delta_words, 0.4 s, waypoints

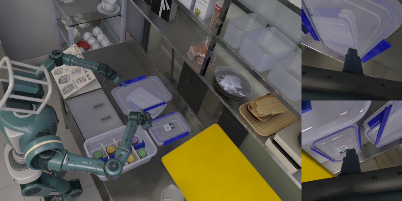R 145 1339 978, 45 76 46, -48 -22 85, 0. L -24 1353 1279, 65 75 14, -48 25 84, 0. Base. Camera 1508, 9 76 65, 99 -11 0

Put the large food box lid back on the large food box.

R right 0 cw 1 L away 1 open 1 B504555499
